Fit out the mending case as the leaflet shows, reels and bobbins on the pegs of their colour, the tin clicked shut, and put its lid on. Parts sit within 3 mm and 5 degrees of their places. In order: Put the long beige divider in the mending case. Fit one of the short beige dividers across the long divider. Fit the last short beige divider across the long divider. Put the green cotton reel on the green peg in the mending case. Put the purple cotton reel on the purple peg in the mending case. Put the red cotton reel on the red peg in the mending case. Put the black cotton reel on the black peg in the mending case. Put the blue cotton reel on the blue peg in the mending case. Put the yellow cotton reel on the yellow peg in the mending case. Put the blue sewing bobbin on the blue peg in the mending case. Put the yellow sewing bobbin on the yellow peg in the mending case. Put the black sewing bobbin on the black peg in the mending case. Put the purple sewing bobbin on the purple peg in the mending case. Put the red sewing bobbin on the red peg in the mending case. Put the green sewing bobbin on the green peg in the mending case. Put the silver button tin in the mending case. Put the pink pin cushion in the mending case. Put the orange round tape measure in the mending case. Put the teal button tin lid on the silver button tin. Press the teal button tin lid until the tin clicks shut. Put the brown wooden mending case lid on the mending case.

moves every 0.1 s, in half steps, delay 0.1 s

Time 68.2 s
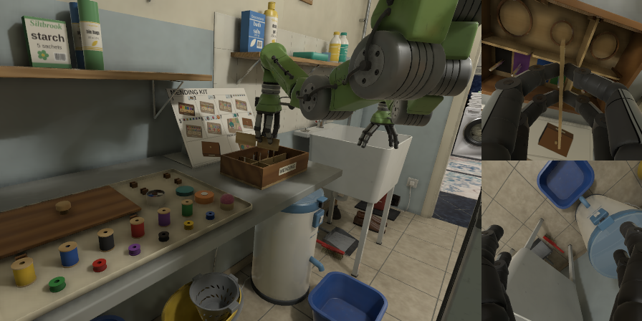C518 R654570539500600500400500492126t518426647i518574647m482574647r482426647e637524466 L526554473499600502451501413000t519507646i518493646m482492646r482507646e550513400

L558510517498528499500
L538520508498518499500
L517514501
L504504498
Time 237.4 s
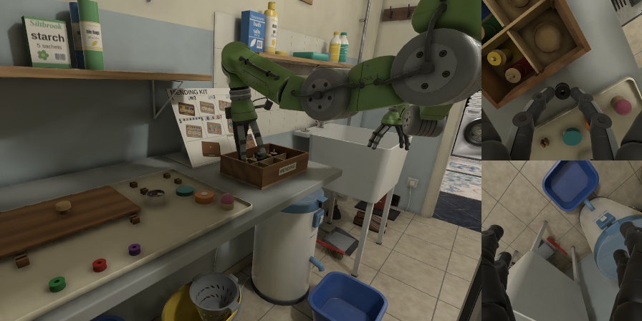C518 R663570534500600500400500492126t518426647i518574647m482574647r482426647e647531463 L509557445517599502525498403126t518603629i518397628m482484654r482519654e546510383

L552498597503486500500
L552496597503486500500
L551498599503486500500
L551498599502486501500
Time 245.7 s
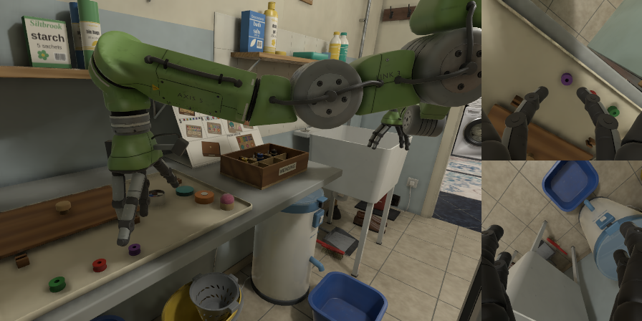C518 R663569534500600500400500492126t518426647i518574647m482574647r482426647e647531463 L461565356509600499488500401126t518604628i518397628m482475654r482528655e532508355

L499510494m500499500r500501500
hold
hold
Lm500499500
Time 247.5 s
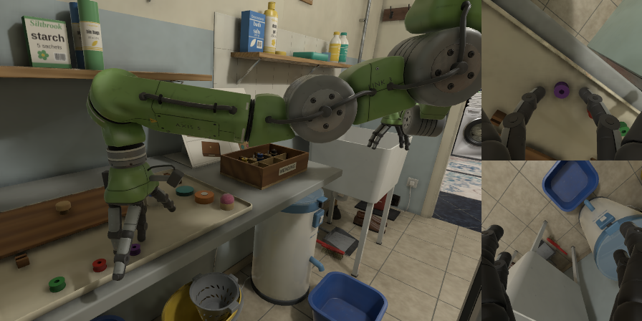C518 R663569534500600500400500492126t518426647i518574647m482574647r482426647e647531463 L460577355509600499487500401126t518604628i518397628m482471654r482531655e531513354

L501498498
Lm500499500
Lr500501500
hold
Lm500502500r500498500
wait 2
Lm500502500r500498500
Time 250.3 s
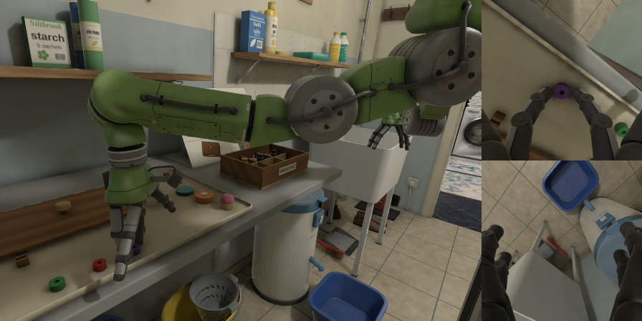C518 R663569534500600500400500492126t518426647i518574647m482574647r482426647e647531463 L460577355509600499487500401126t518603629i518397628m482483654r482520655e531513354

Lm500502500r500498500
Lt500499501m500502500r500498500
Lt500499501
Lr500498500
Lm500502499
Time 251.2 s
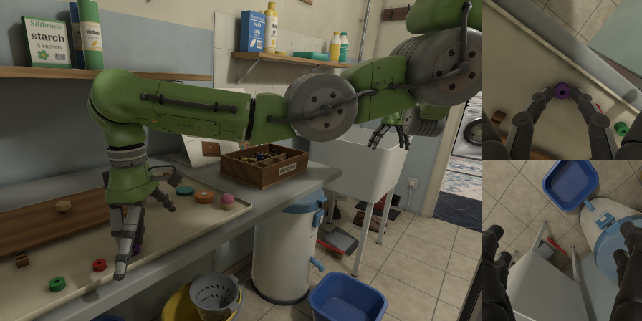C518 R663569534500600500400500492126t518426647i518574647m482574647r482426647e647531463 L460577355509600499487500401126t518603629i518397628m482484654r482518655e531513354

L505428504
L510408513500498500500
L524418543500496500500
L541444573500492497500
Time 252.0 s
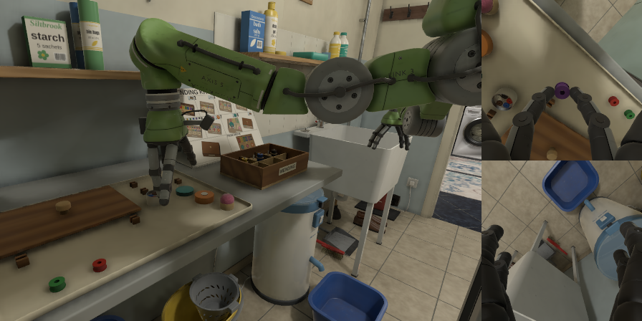C518 R663570534500600500400500492126t518426647i518574647m482574647r482426647e647531463 L471557377508600499495500400126t518603629i518397628m482484654r482518655e539507360

L557500601501488498500
L558502602501488498500e522508526
L558502602501488498500e518506528
L557500601501490498500e513506529
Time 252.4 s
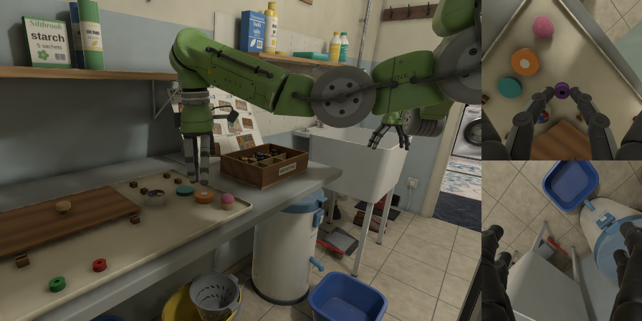C518 R663569534500600500400500492126t518426647i518574647m482574647r482426647e647531463 L482557399508600499504499400126t518603629i518397628m482484654r482518655e545509365

L557500601501490498500
L557498601503490500500
L557498601503488500500
L555500600503488500500
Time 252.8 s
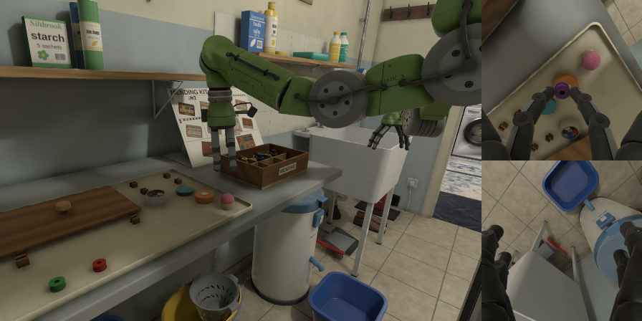C518 R663570534500600500400500492126t518426647i518574647m482574647r482426647e647532463 L494557420508600500511499401126t518603629i518397628m482484654r482518655e547511372

L555500600501488498500
L555500600503490500500
L555498600503490500500
L555498600503490500500
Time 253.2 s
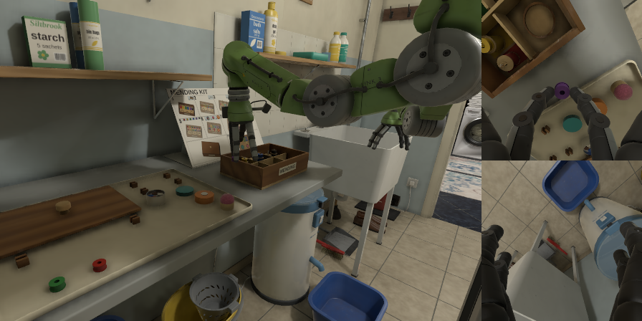C518 R663570534500600500400500492126t518426647i518574647m482574647r482426647e647532463 L505557441508600500519499402126t518603629i518397628m482484654r482518655e547513382

L557498601503488500500
L557498601503488500500e505488563
L557498601503490500500
L555498600503490500500
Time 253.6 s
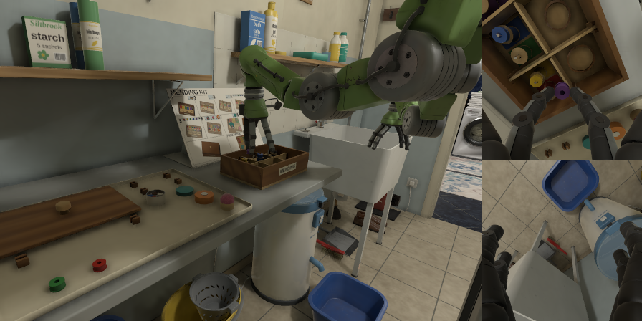C518 R663570534500600500400500492126t518426647i518574647m482574647r482426647e647532463 L516557463509600501527499404126t518603629i518397628m482484654r482518655e548512394

L555498600503488500500
L554496601503488500500
L554498599504490501500
L550502590504490501500
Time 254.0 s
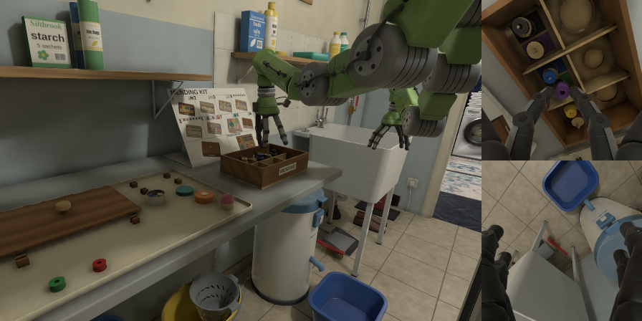C518 R663570534500600500400500492126t518426647i518574647m482574647r482426647e647532463 L527557484508600501535498406126t518603629i518397628m482484654r482518655e549506410

L536518560
L517528530503496500500
L505524507
L498508499
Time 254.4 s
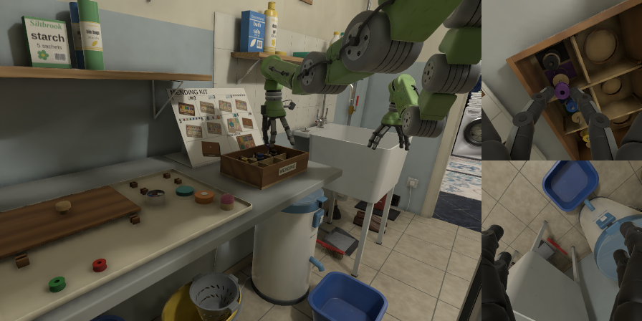C518 R663570534500600500400500492126t518426647i518574647m482574647r482426647e647532463 L534561496508600502539498408126t518603629i518397628m482484654r482518655e551500420

hold
hold
L500498497502500501500
hold
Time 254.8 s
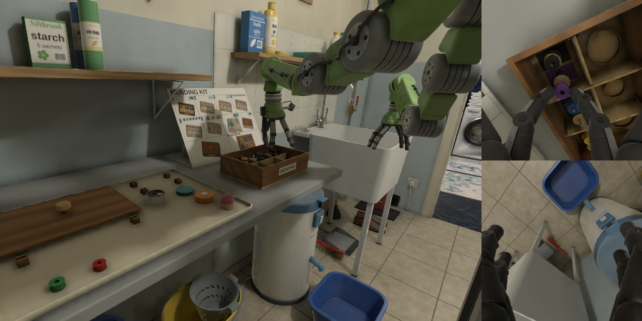C518 R663570534500600500400500492126t518426647i518574647m482574647r482426647e647532463 L533562496508600503539499408126t518603629i518397628m482484654r482518655e551500420

L501500496
L499502494
L498504493
hold
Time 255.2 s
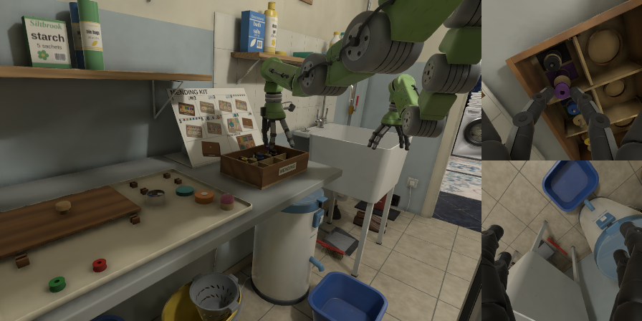C518 R663570534500600500400500492126t518426647i518574647m482574647r482426647e647532463 L533562496508600503539500408126t518603629i518397628m482484654r482518655e551501420

L500502497
L501506498
L503510497
L501512496
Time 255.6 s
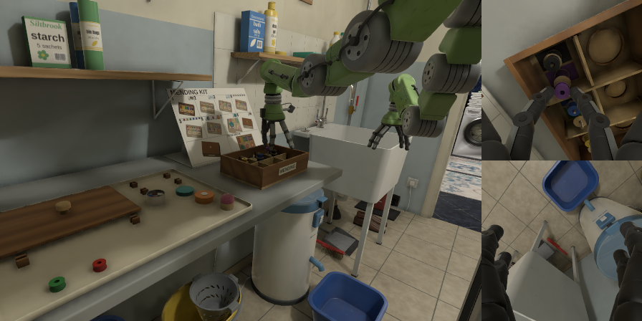C518 R663570534500600500400500492126t518426647i518574647m482574647r482426647e647532463 L533564496508600503539500408126t518603629i518397628m482484654r482518655e551501420

L501512496
L498514496
L498512496
L500506497
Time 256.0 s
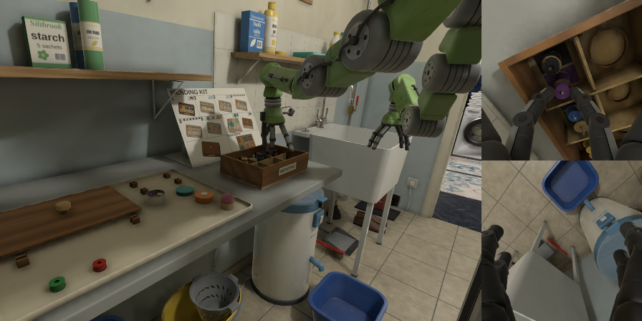C518 R663570534500600500400500492126t518426647i518574647m482574647r482426647e647532463 L533567496508600503539500408126t518603629i518397628m482484654r482518655e551502420

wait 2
L501498496
Lm500498500r500502500
Lm500499500r500501500
hold
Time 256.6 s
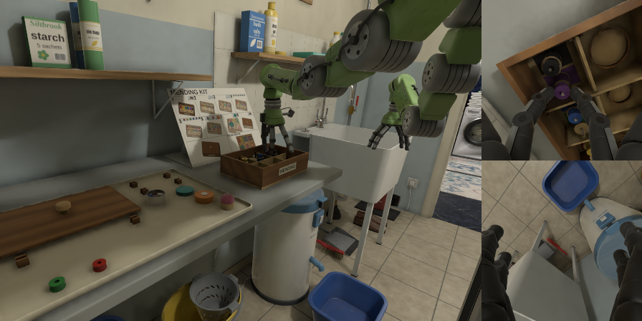C518 R663570534500600500400500492126t518426647i518574647m482574647r482426647e647532463 L533568496508600503539500408126t518603629i518397628m482483654r482519655e551502420

Lm500499500r500501500
hold
Lt500501499
Lm500499500r500501500
hold
hold
Lt500499501m500499500r500501500
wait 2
Lm500499500r500501500
Lt500501499
L499496494
Lm500499500r500501500
hold
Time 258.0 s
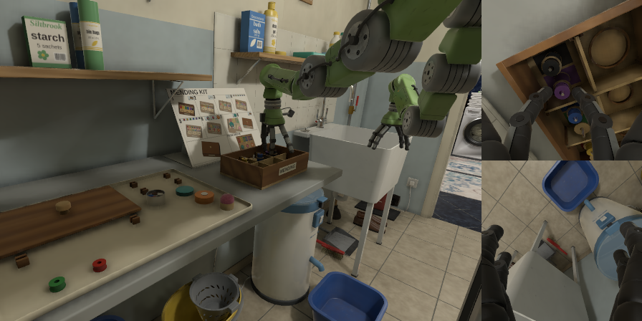C518 R663570534500600500400500492126t518426647i518574647m482574647r482426647e647532463 L533567496508600503539500408126t518604628i518397628m482480654r482522655e551502419

L501498496t500499501
Lm500499500r500501500
L501494496
L501478496t500501500
L498462490m500499500r500501500
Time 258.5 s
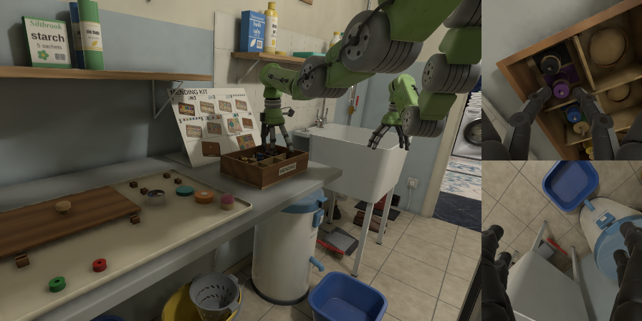C518 R663570534500600500400500492126t518426647i518574647m482574647r482426647e647532463 L533567495508600503539500408126t518603629i518397628m482479654r482523655e551502419

L484454466500504500500t500501499
L467458436500506500500
L455474413499508502500t500500501m500499500r500501500
L446490401499510502500t500500501
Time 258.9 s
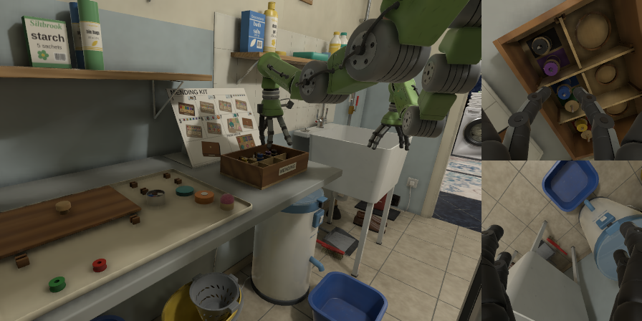C518 R663570534500600500400500492126t518426647i518574647m482574647r482426647e647532463 L529558487507600504536501407126t518604628i518397628m482478654r482524655e551505414

L443498399497510500500t500501500
Re500500503 L442500398497510500500t500499500m500499500r500501500e488516436
L443500399496510502500t500499501
L445502397497510503500
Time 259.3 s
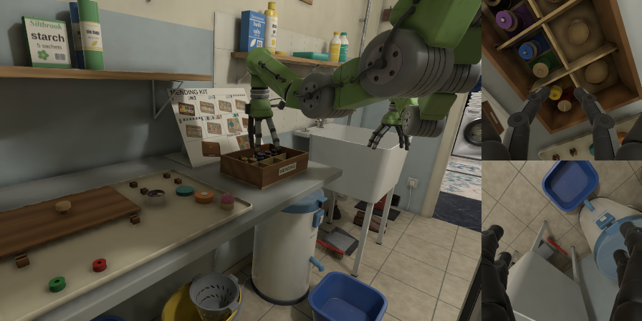C518 R663569534500600500400500492126t518426647i518574647m482574647r482426647e647532463 L517558467507600503529501404126t518603628i518397628m482478655r482525655e549512400

L445500397497510503500t500499501m500499500r500501500
L443502396496510502500
L443502396497512500500t500499501
L443502396499512502500t500499501m500499500r500501500
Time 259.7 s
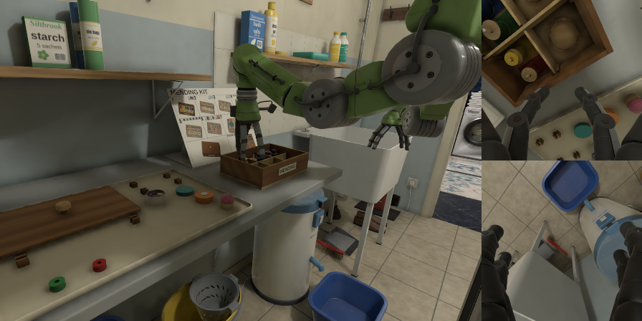C518 R663570534500600500400500492126t518426647i518574647m482574647r482426647e647532463 L506558446505600502522501403126t518602629i518397628m482477655r482526655e548515386

L445500397497510503500
L443500399496510502500
L443500399497510500500m500499500r500501500
L443502396499510502500e496490461
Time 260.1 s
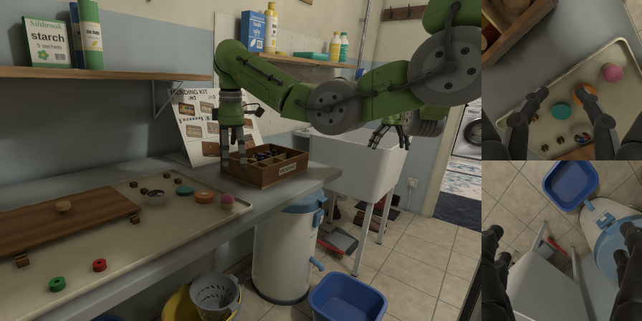C518 R663570534500600500400500492126t518426647i518574647m482574647r482426647e647532463 L495558426504600502515501401126t518601630i518397628m482476655r482526655e548515376

L443502396497510503500
L443500396497510503500m500499500r500501500
L443500396497510503500
L445502397499510502500
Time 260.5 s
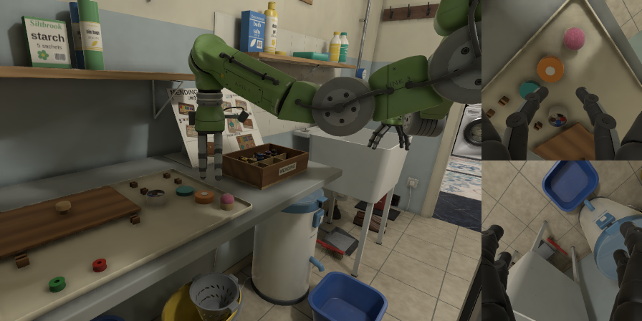C518 R663570534500600500400500492126t518426647i518574647m482574647r482426647e647531463 L484558405503600501507501400126t518601630i518397628m482475655r482527655e547514368

L443500399499510502500m500499500r500501500
L443500399497510503500
L445500397497510503500
L445500397499510502500m500499500r500501500
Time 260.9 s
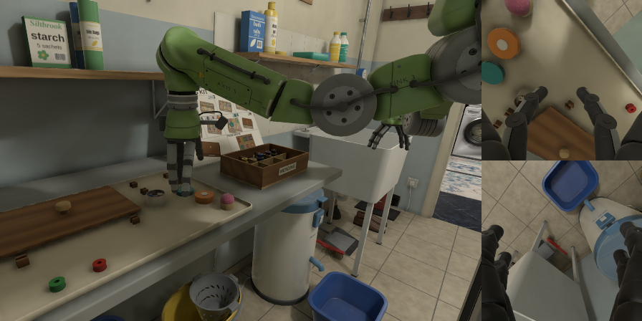C518 R663570534500600500400500492126t518426647i518574647m482574647r482426647e647531463 L472558384502600501500501400126t518601630i518397628m482474655r482528655e544512363

L443500399499510502500
Re500502500 L445500400499510504500e465484474
L446502399499510504500m500499500r500501500
L448508400497510503500
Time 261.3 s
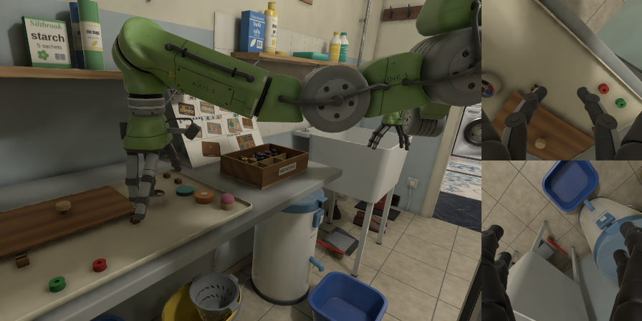C518 R663569534500600500400500492126t518426647i518574647m482574647r482426647e647531463 L461558364501600501493501400126t518601630i518397628m482473655r482529655e537510357

L450526410497508503500
L456544422m500499500r500501500
L469550443499502502500
L482542465
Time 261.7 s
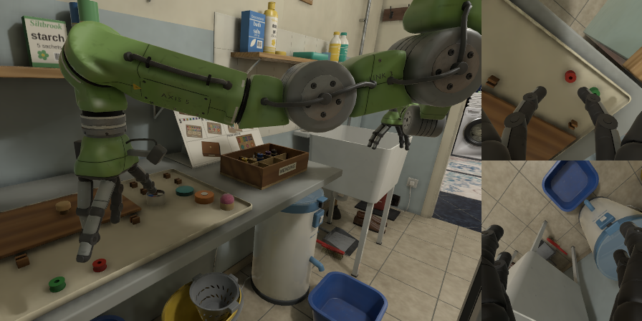C518 R663569534500600500400500492126t518426647i518574647m482574647r482426647e647531463 L451565346501600500488500401126t518601630i518397628m482472655r482530655e528509351

L494524485m500499500r500501500
hold
L503500500500500503500
Lm500499500
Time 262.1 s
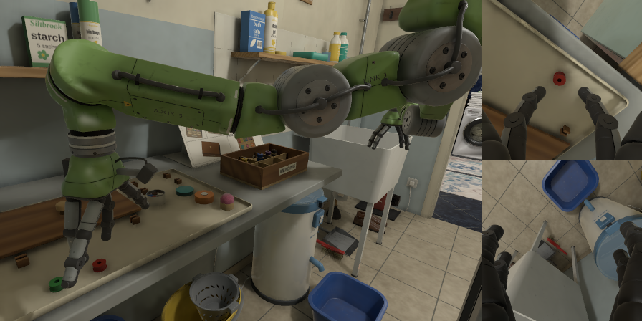C518 R663569534500600500400500492126t518426647i518574647m482574647r482426647e647531463 L450569343500600500488500401126t518601630i518397628m482472655r482530655e526510350

Lr500501500
hold
Lm500499500
L500500500
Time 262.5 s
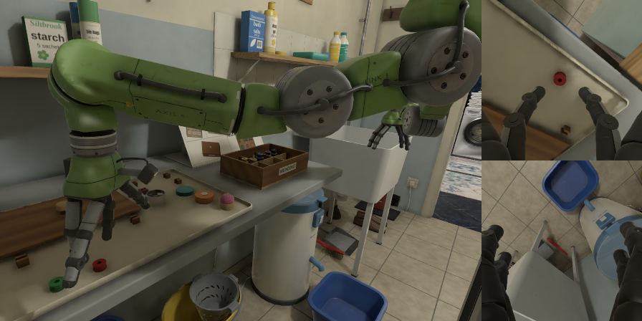C518 R663569534500600500400500492126t518426647i518574647m482574647r482426647e647531463 L450569343500600500488500401126t518601630i518397628m482471655r482531655e527511350

L500500503r500501500
hold
Lm500499500
hold
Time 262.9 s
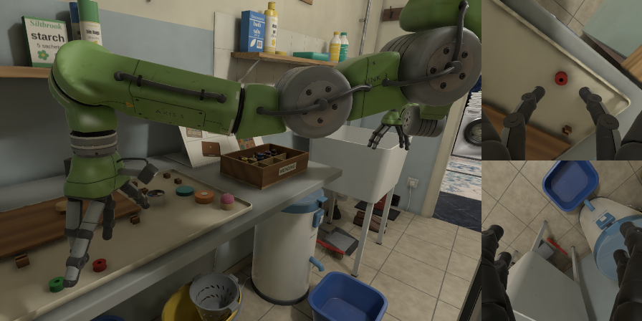C518 R663569534500600500400500492126t518426647i518574647m482574647r482426647e647531463 L450569344499600500488500401126t518601630i518397628m482470655r482532655e527511350

Lr500501500
L501510498498500499500
L501528498497500500500m500499500
L500540500496500499500
L500538500497500500500r500501500
L501526498
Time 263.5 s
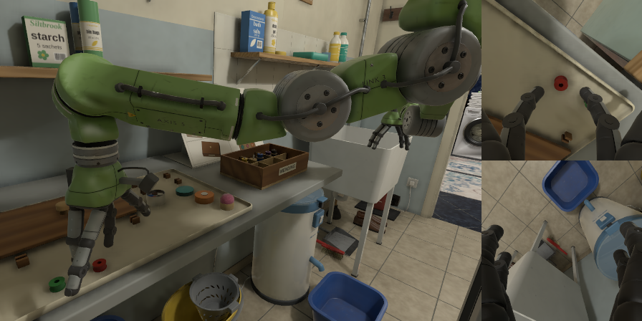C518 R663569534500600500400500492126t518426647i518574647m482574647r482426647e647531463 L449574344500600498487498401126t518601630i518397628m482469655r482532655e526512350

L503514497m500499500
hold
L501498498
Lr500501500
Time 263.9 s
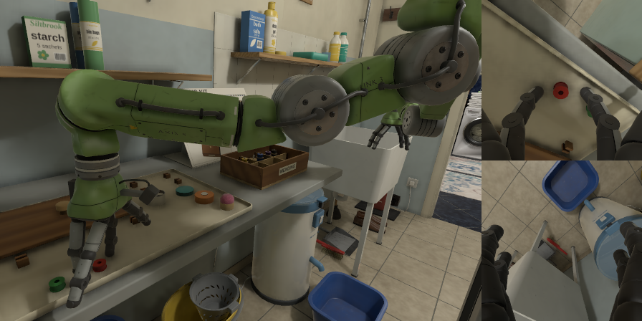C518 R663569534500600500400500492126t518426647i518574647m482574647r482426647e647531463 L449578344500600498487498401126t518601630i518397628m482469655r482533655e526514350

Lm500499500
hold
Lm500502500r500498500
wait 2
Lm500502500r500498500
Lm500502500r500498500
Lm500502500r500498500
Lm500502500r500498500
Lm500502500r500498500
Lm500502500r500498500
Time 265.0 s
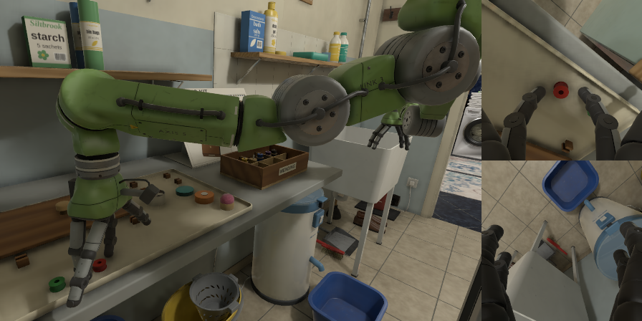C518 R663569534500600500400500492126t518426647i518574647m482574647r482426647e647531463 L449578344500600498487498401126t518601630i518397628m482472655r482529655e526514350

Lm500502500r500498500
Lm500502500r500498500
Lm500502500r500498500
Lm500502500r500498500
Lm500502500r500498500
Lm500502500r500498500
Lm500502500r500498500
Lm500502500r500498500
Lm500502500r500498500
Lm500502500r500498500
Lm500502500r500498500
Lm500502500r500498500
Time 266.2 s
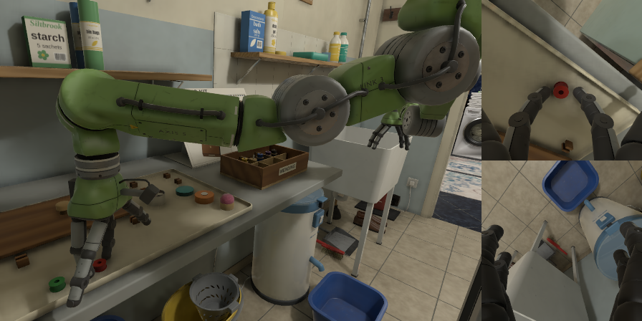C518 R663569534500600500400500492126t518426647i518574647m482574647r482426647e647531463 L449578344500600498487498401126t518601630i518397628m482479655r482522655e526514350

Lm500502500r500498500
Lm500502500r500498500
Lm500502500r500498500
Lm500502500r500498500
Lm500502500r500498500
Lm500502500r500498500
Lm500502500r500498500
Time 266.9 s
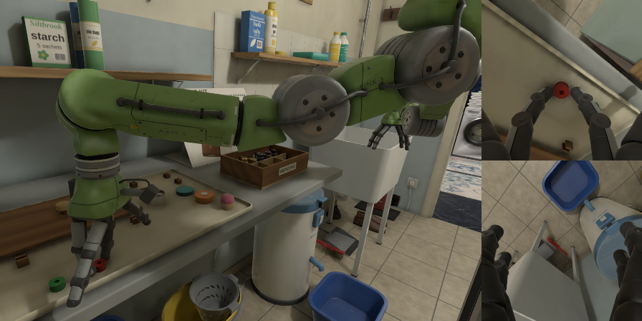C518 R663569534500600500400500492126t518426647i518574647m482574647r482426647e647531463 L449578344500600498487498401126t518601630i518397628m482482655r482519655e526514350

Lm500502500r500498500
Lr500498500
Lm500502500
hold
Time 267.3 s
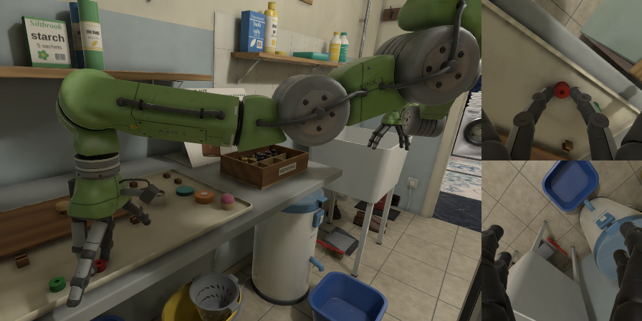C518 R663569534500600500400500492126t518426647i518574647m482574647r482426647e647531463 L449578344500600498487498401126t518601630i518397628m482484655r482518655e526514350

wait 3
L501480498
L501456498
L503426503
L510410513498498499500
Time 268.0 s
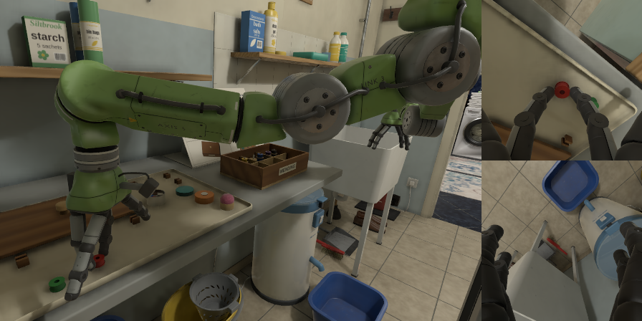C518 R663569534500600500400500492126t518426647i518574647m482574647r482426647e647531463 L449574344500600498487498401126t518601630i518397628m482484655r482518655e527512350

L521418543498494499500
L535442573501488498500
L546470592501486498500
L549488600501486498500
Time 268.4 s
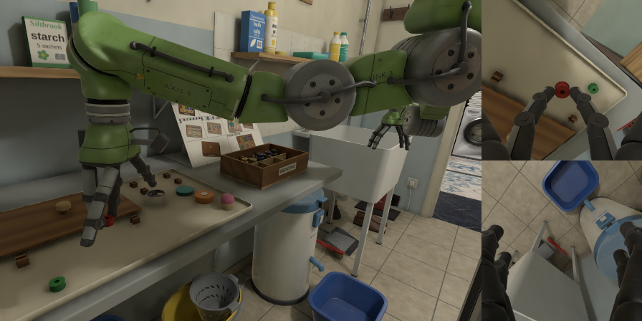C518 R663569534500600500400500492126t518426647i518574647m482574647r482426647e647531463 L453558352499600497492497400126t518601630i518397628m482484655r482518656e530508354

L551500604500486497500
L551502604501484498500
L550502603501484498500
L550500603501484498500e524504530
